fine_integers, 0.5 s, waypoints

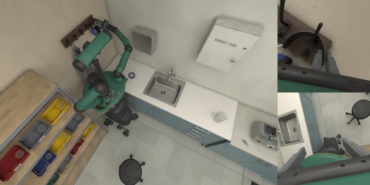R 321 -178 1651, 21 19 -96, -1 -98 -20, 110. L -428 586 1746, -94 -12 31, 0 93 36, 12. Base. Camera 729 -506 2669, -23 42 -88, 89 45 -2
32052,-17837,165077,-29255,456,-3099,11000,-42791,58586,174588,3180,-12136,-2282,1238,0,0,0

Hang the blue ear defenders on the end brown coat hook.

32115,-17928,165053,-29255,460,-3084,11000,-42936,58416,174244,3138,-12024,-2278,0,6,0,0
